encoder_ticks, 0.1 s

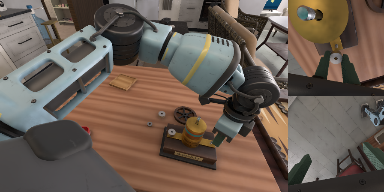R joints 137 35 55 132 63 97 7, 14 -527 1052, 0 0 -100, 0 100 0, 110. L joints 134 12 -111 87 -74 73 155, 518 19 897, 0 0 -100, 100 -10 0, 24. Torso joints 380. Base. Head 40 42. Camera 189 53 1289, 57 47 -67, 64 -77 0
3606,2442,2675,3547,2762,3156,2131,110,3568,2180,790,3042,1202,2883,3816,24,380,0,0,2048,2499,2526

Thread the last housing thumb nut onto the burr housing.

3606,2442,2676,3547,2762,3156,2131,110,3568,2188,787,3049,1199,2880,3816,0,380,0,0,2048,2498,2526
